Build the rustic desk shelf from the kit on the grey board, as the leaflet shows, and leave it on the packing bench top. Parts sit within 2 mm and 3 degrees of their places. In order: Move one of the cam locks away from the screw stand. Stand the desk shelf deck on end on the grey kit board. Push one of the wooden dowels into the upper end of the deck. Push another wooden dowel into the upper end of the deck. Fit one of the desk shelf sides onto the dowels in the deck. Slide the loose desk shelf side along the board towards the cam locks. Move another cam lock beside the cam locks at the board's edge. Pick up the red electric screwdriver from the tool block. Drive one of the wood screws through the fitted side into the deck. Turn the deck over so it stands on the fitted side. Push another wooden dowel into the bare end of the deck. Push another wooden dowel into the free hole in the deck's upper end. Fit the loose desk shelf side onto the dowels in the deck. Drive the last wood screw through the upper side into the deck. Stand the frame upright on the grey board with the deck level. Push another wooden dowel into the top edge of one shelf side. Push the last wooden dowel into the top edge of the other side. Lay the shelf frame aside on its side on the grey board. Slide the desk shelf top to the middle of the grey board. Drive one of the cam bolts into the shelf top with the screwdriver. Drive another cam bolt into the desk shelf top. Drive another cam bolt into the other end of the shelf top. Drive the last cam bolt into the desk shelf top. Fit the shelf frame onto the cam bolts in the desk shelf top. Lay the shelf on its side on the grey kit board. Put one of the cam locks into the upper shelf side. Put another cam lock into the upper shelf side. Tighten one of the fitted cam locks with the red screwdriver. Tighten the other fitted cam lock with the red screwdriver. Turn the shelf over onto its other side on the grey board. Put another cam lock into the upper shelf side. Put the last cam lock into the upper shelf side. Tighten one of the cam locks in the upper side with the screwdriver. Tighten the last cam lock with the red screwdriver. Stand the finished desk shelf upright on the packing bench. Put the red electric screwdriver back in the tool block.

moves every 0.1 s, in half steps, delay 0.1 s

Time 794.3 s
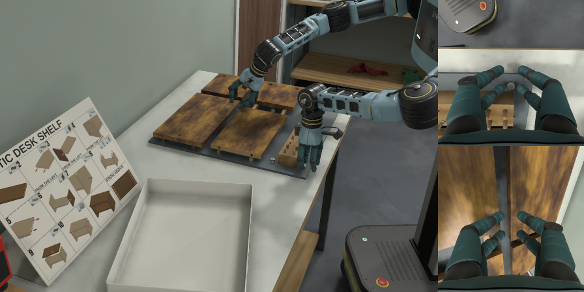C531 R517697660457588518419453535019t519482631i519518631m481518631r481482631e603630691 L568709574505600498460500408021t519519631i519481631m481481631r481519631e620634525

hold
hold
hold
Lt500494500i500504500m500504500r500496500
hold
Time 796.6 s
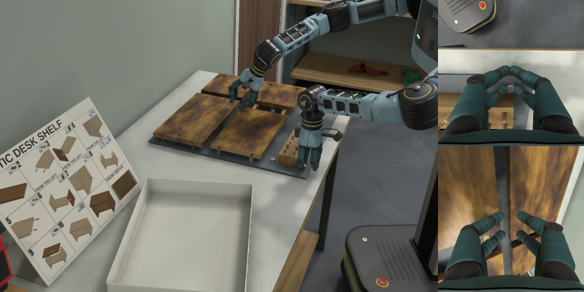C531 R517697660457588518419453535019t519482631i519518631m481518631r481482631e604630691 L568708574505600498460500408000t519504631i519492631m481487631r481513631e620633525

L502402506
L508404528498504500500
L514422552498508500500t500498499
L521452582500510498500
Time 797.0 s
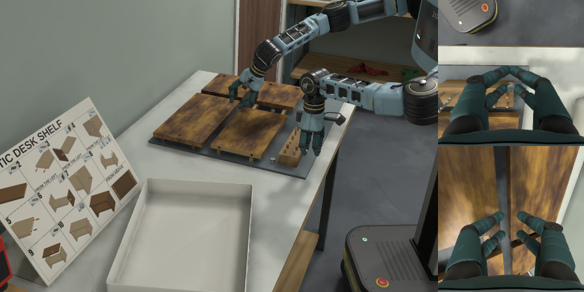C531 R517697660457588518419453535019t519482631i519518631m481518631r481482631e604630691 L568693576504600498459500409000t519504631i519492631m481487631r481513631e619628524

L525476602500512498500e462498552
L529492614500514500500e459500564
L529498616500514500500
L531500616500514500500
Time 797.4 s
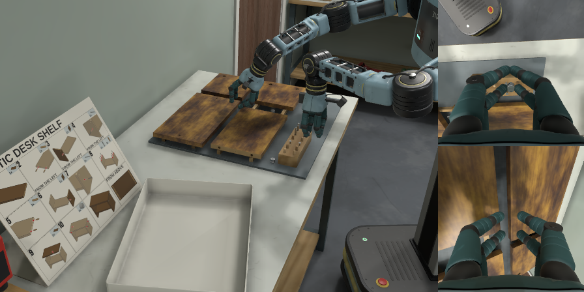C531 R517697661457588518419453535019t519482631i519518631m481518631r481482631e604630691 L572688593504600497452499412000t519505631i519492631m481487631r481513631e613628533

L529498616502514500500
L529498616502514500500
L529500616502514500500
L529500614500514500500
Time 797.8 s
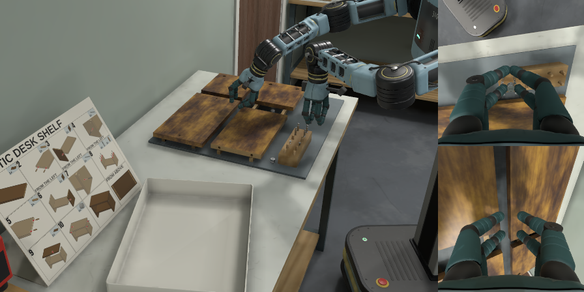C531 R517697661457588518419453535019t519482631i519518631m481518631r481482631e604630691 L577688613504600497445500416000t519505631i519492631m481487631r481513631e608630548

L529504612500514500500
L527526598500512500500t500498499
L523552576502510502500
L514576546502506502500
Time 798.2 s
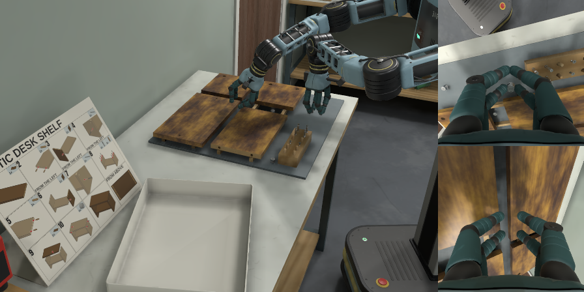C531 R517697661457588518419453535019t519482631i519518631m481518631r481482631e604630691 L581691631505600496439499421000t519505631i519492631m481487631r481513631e606632563

L506586520
L504580504i500503498
L502566496
L502544496
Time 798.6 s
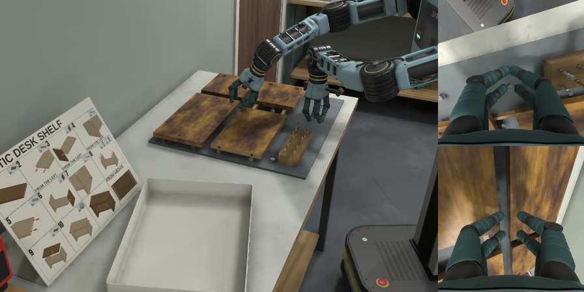C531 R517697661457588518419453535019t519482631i519518631m481518631r481482631e604630691 L582704635504600496438500422000t519505631i519492630m481487631r481513631e608638567

L502526498e502504504
L502512500i500504499
L502506498
hold
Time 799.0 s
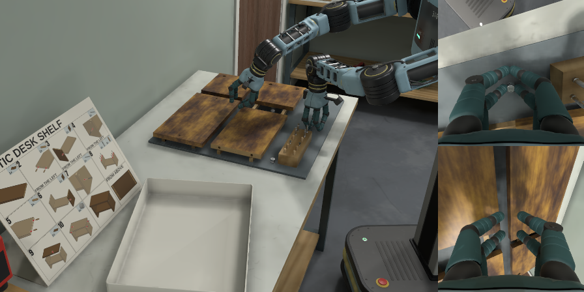C531 R517697661457588518419453535019t519482631i519518631m481518631r481482631e604630691 L582709635504600496438500422000t519504630i519491630m481487631r481513631e609639567

hold
hold
hold
Lt500499499
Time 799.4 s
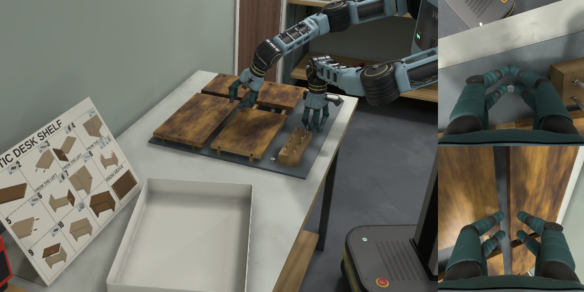C531 R517697661457588518419453535019t519482631i519518631m481518631r481482631e604630691 L582709635504600496438500422000t519505630i519491631m481487631r481513631e609639567

Lt500505500i500498500m500501499r500499499
Lt500515501i500488501m500493500r500507500
Lt500521501i500482501m500488500r500512500
L502500500i500484500m500488500r500512500
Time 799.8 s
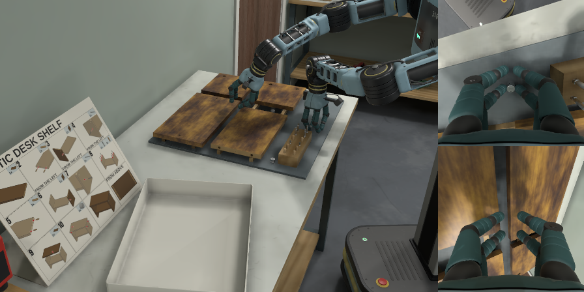C531 R517697661457588518419453535019t519482631i519518631m481518631r481482631e604630691 L582709635504600496438500422020t519518631i519482631m481481631r481519631e609639567

hold
Lm500497500r500503500
Li500499500r500501500
hold
Lt500499500i500501500
L502494498
L502470498
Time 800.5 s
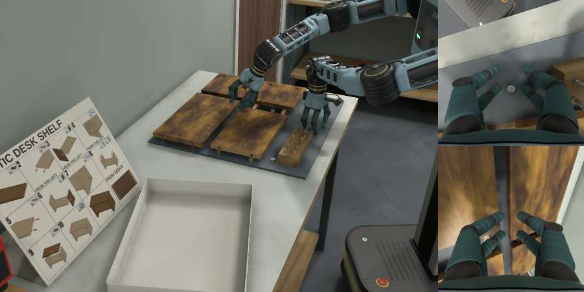C531 R517697661457588518419453535019t519482631i519518631m481518631r481482631e604630691 L582710635504600496438500422037t519527631i519474631m481474631r481526631e609639567

L500442498
L500410498500506504500
L498396496502512508500
L494412490502522516500
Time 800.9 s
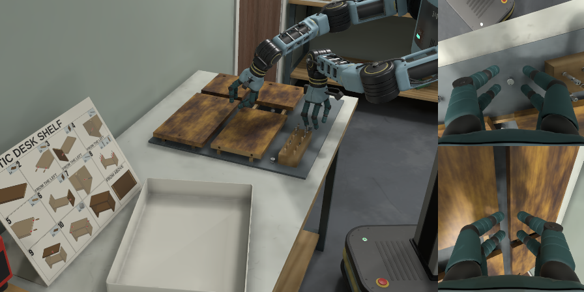C531 R517697661457588518419453535019t519482631i519518631m481518631r481482631e604630691 L582699635502600497436499423036t519526631i519474631m481474631r481526631e607634565

L488440486504530522500
L486468482504534526500
L484478484504536528500
L484480482506538528500
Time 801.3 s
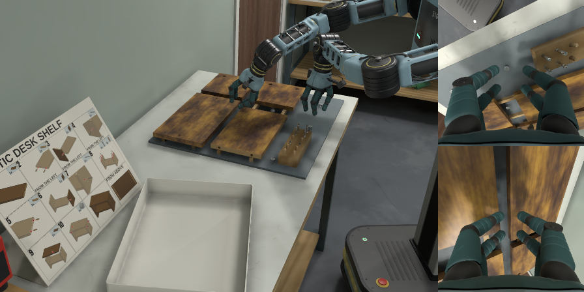C531 R517697661457588518419453535019t519482631i519518631m481518631r481482631e604630691 L579689633490599500425492434036t519526631i519474631m481474631r481526631e606630558

L484480484506538530500
L486482482506538528500
L484482482504538530500
L482482482502538530500
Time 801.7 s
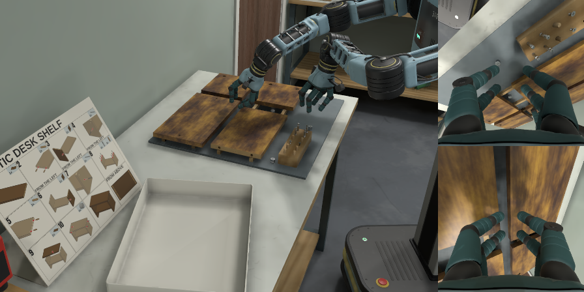C531 R517697661457588518419453535019t519482631i519518631m481518631r481482631e604630691 L576686630474596508414480452036t519526631i519474631m481474631r481526631e606627550

L480484482500536530500
L474488482498536530500e506480466
L470488482496536530500
L464492482492534532500
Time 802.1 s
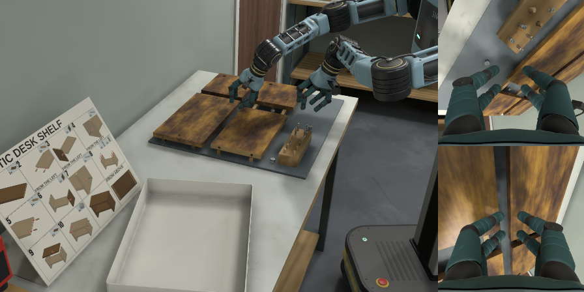C531 R517697661457588518419453535019t519482631i519518631m481518631r481482631e604630691 L571684627459590515411465471036t519526631i519474631m481474631r481526631e607624544

L462492482490532532500
L458494482488532532500
L458494480486532532500
L458494482486532534500
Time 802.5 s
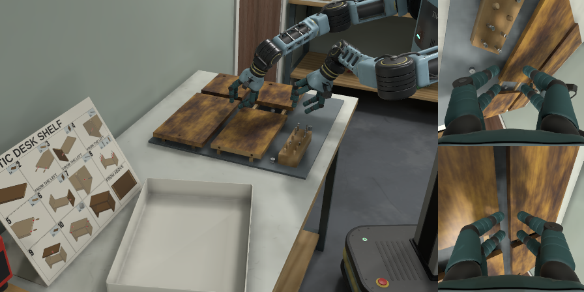C531 R517697661457588518419453535019t519482631i519518631m481518631r481482631e604630691 L564682625447582520415447491036t519526631i519474631m481474631r481526631e608622540

L458494480486532534500
L460496482486532534500
L460496480486532532500
L460506484488530530500
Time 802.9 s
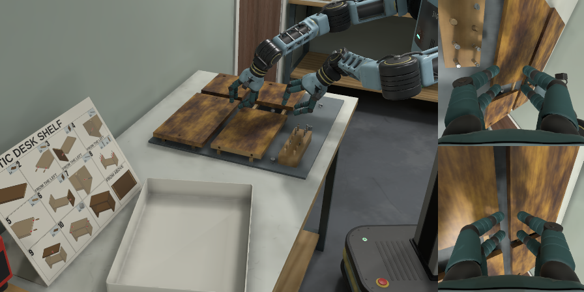C531 R517697661457588518419453535019t519482631i519518631m481518631r481482631e604630691 L556682622436573524428432511036t519526631i519474631m481474631r481526631e610621536

L458516486490526528500
L464532494494518520500
L476542500496510510500
L488536504
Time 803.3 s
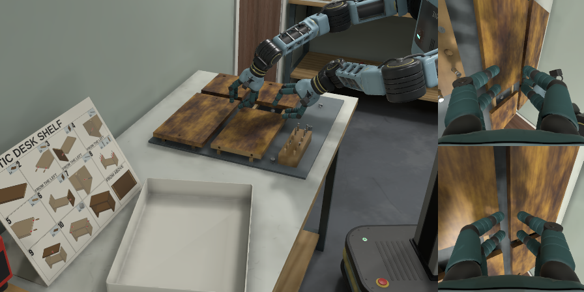C531 R517697661457588518419453535019t519482631i519518631m481518631r481482631e604630691 L549685620430564530441423525036t519526631i519474631m481474631r481526631e611624535

hold
hold
R504498500
hold
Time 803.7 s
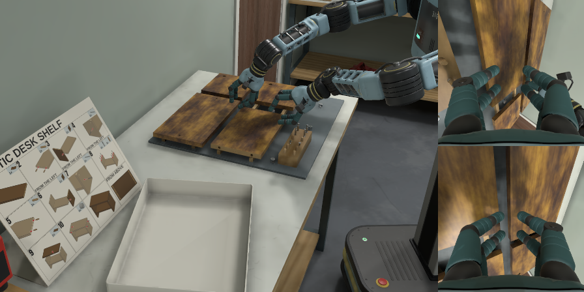C531 R517697661457588518419453535019t519482631i519518631m481518631r481482631e603630691 L548688620430564531441423526036t519526631i519474631m481474631r481526631e611625536

R504500500
R504510500502500500500
R504522500
R502526500
R500526502
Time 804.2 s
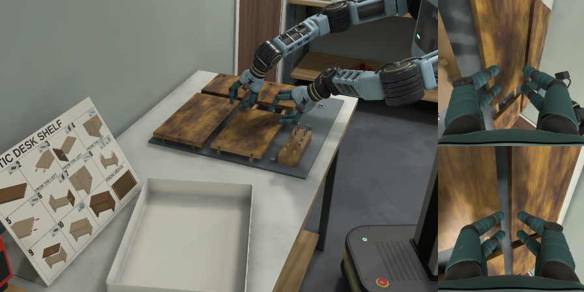C531 R517699661457588519419453535019t519482631i519518631m481518631r481482631e604632690 L548688620430564531441423526036t519526631i519474631m481474631r481526631e611625536

R498520502
R496520506
R492524508
R488528508r500496502
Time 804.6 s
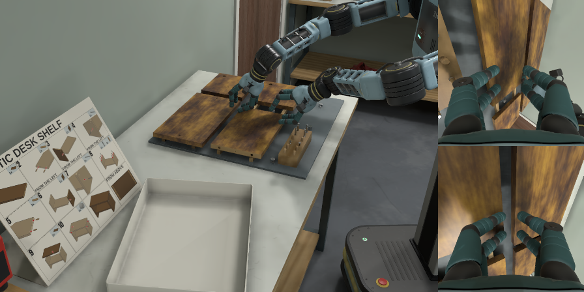C531 R517702660457588519419453535016t519485630i519518631m481518631r481485630e604633687 L549688620429564531442423525036t519526631i519474631m481474631r481526631e611625536

R490522508t500495502
Rt500494502r500494502
Rt500493503r500493502
Rt500492503r500492502
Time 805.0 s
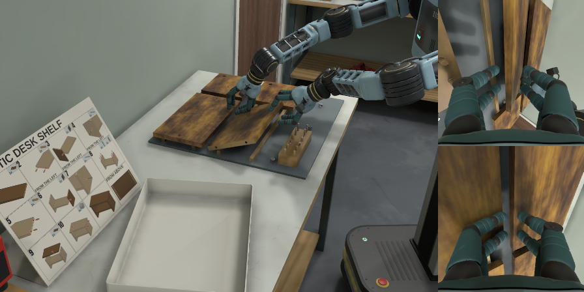C531 R515704662457588519419453535016t519486630i519518631m481518631r481486630e604633684 L548688620430564531441423526036t519526631i519474631m481474631r481526631e610625536

R506506500
Rt500491502r500491502 L500500500500500502500
Rt500491502 L488512502502502506500
Rt500490503r500490503 L474526506506502512500
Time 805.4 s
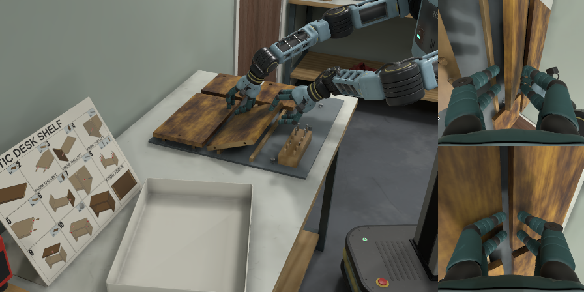C531 R515704662457588519419453535016t518485630i519518631m481518631r481485630e604633685 L547689620429563531442423525036t519526631i519474631m481474631r481526631e611625536

Rt500489503 L452538514508504518500
Rr500489503 L438542525510502522500
Rt500489502 L428542531512502526500
Rt500488502r500489503 L428540533512500528500
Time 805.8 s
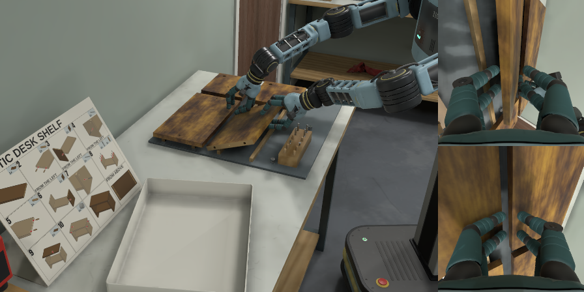C531 R514704662457588519419453535017t518484631i519518631m481518631r481484631e604633685 L538695624423553535452415522036t519526631i519474631m481474631r481526631e611634542

Rr500488503 L440532526510500526500
L456524520508500520500
Rt500487503 L474514512
R508508500500500500500r500487503
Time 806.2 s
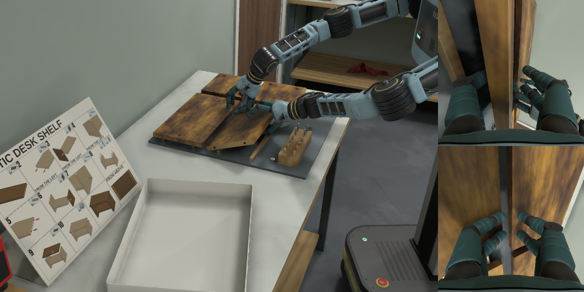C531 R514704662457588519419453535018t518484631i519518631m481518631r481484631e604633684 L529700628417542538462409517036t519526631i519474631m481474631r481526631e612643550

hold
Rt500487502r500487502 L502498498500500502500
Rt500487502r500487502
hold
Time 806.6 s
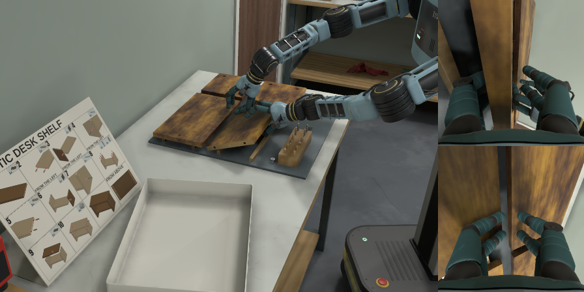C531 R514704662456588519420452535019t519483631i519518631m481518631r481483631e604633685 L528700628417541538463409517036t519526631i519474631m481474631r481526631e613643550

Rt500487502r500487502
Lt500494500i500505500m500505500r500495500
Rt500487503r500486503
Lt500494500i500505500m500505500r500495500
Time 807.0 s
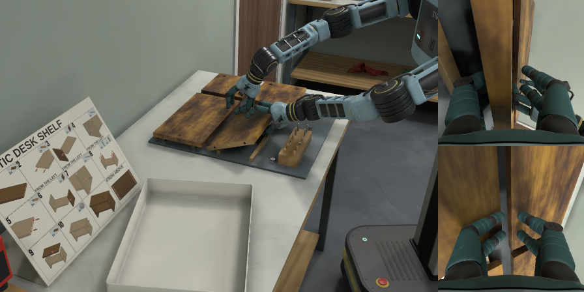C531 R514704662456588519420452536019t519482631i519518631m481518631r481483631e604633685 L528700628417540538463409517028t519522631i519477631m481477631r481523631e613643550

R510510498t500486503 Lt500494500i500505500m500505500r500495500
Lt500494500i500505500m500505500r500495500
Lt500494500i500505500m500505500r500495500
Lt500494500i500505500m500505500r500495500
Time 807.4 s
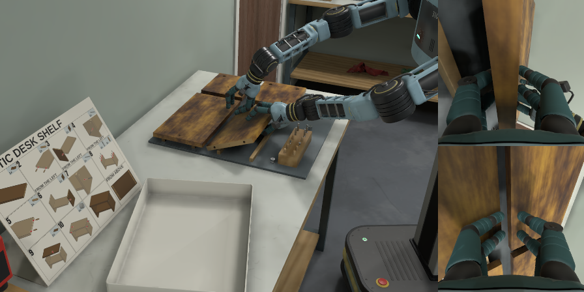C531 R514704662456588519420452536019t519482631i519518631m481518631r481482631e604633685 L528700628417541538463409517017t519515631i519482631m481482631r481517631e613643550

Lt500494500i500505500m500500499r500495500
Lt500499500i500500499m500499500r500495500
Lt500500499i500500499r500495500
Lr500495500
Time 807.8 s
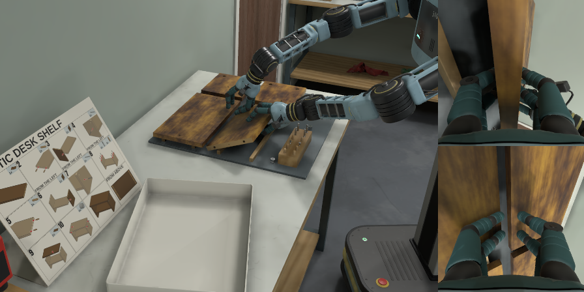C531 R514704662456588519420452536019t519482631i519518631m481518631r481482631e604633685 L528700628417540538463409517014t519512632i519482631m481481631r481512631e613643550

Lt500492497i500510497m500510497r500491496
Lt500479489i500531484m500531484r500472482
Lt500469480i500546467m500545467r500458465
Lt500467476i500549459m500548459r500456458
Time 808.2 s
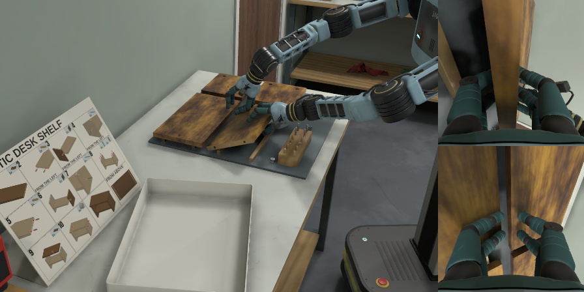C531 R514704662456588519420452535019t519482631i519518631m481518631r481482631e604633685 L528700628417541538463409517009t519509630i519483631m481483631r481509630e613643550

Lt500468477i500548460m500547460r500457459
Rt501487503
hold
hold
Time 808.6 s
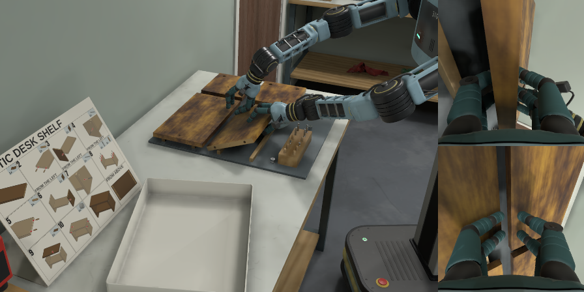C531 R514704662456588519420452535019t519482631i519518631m481518631r481482631e604633685 L528700628417541538463409517009t519508630i519484631m481484631r481509630e612643550

Rr500486502
hold
hold
Rt500487502 L500496498
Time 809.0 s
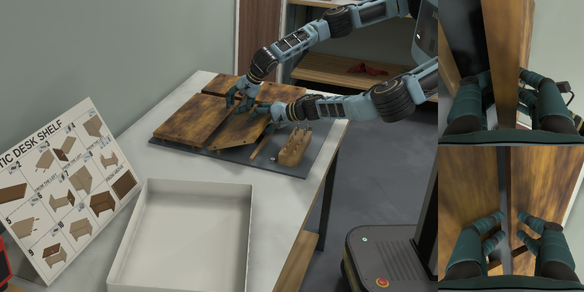C531 R514704662456588519420452535019t519482631i519518631m481518631r481482631e604633685 L528700628417541538463409517009t519508630i519484631m481484631r481509630e612643550

hold
hold
L502498498
hold
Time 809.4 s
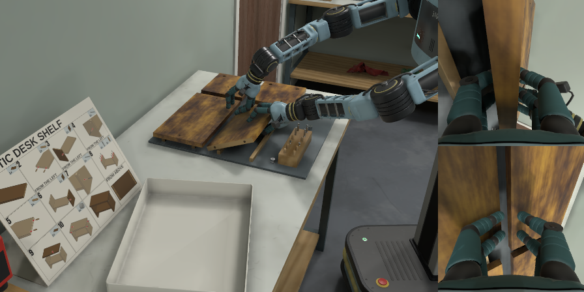C531 R514704662456588519420452535019t519482631i519518631m481518631r481482631e604633685 L528700628417541538463409517009t519508630i519484631m481484631r481509630e612643550

Rt499486502r500486503
R512500502t499485502i500501500m500501500r500485503
R516478512
R524448526502498498500 L502488498502500504500
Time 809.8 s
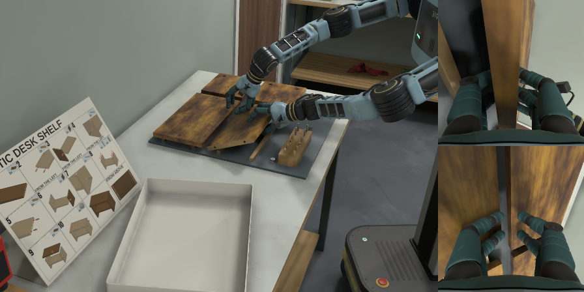C531 R515703662457588519419453535023t518479632i519518631m481518631r481479632e604633687 L528700628417541538463409517009t519508630i519484631m481484631r481509630e612643550

R534416544502492496500 L502464498504498510500
R544396554504484496500t500497500r500499500e511452614 L504432502510498516500
R560396560508472492500t500509499r500509498e521446618 L508400506518496522500
R570406557510464490500t500512499r500511498 L512388512526494522500
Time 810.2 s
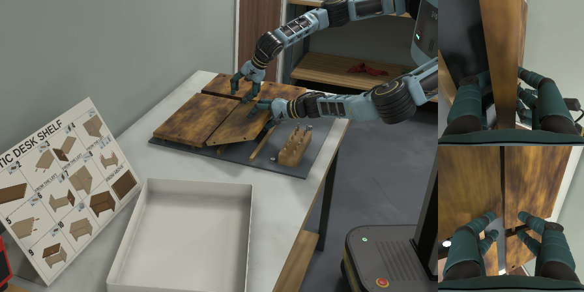C531 R521688670457588518416453528031t518471633i519519631m481519631r481472633e606626706 L528691628414533539469406512009t519508630i519483631m481484631r481509630e613643547

R576418553512458486500t500510499r500509498 L516400518534492514500i500548459r500457461
R576424551514456486500t500505499 L520420524540490504500
R574426549514454486500t500502499 L524440528542490494500
R574426549514454486500 L524450530544490492500
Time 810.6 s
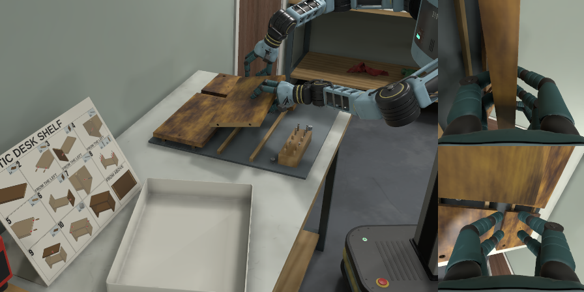C531 R533675679459590514409458502021t518481631i519519631m481519631r481480631e613619722 L531676632411522540472404490009t519508629i519483631m481484631r481509630e614644545

R574424549514454486500 L524454530544490490500e504514512
R574424549514454486500 L526460530544492490500
R574424549514454486500 L526462530544492490500
R574428543512454486500 L526466530544492490500
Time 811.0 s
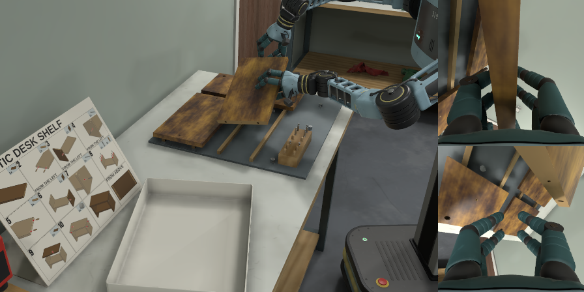C531 R545663687462592510410466475021t518481631i519519631m481519631r481480631e622614734 L535669637410518540467412465009t519508629i519483631m481484631r481509630e615646546

R570432535514454486500 L524468530544492490500
R566438521514454490500 L524470530544494492500
R558446504514454492500 L524474528546494492500
R552454488514454494500 L526480528546494490500
